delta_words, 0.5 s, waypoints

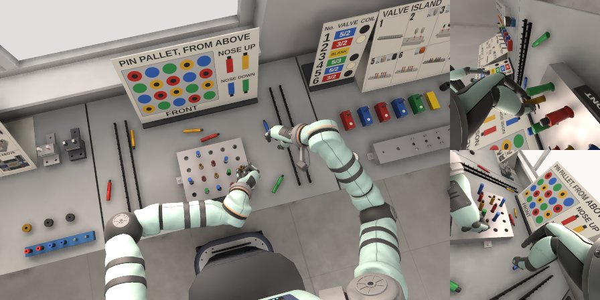R 153 943 271, -4 100 -7, -82 0 57, 14, tips 13 21 104, 13 58 105, 5 37 62. L 58 1020 207, -34 74 59, -87 -2 -48, 2, tips 13 -28 105, 13 -49 106, 6 -37 56. Base. Camera 1088, 0 97 26, 100 0 0

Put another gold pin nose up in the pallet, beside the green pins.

R left 60 down 20 away 20 tipnear 11 cw 12 tipleft 10 open 1t500500500i500501500m501499500 L down 10 tipaway 0 open 2t500502500i500499500m500500500 B500500500
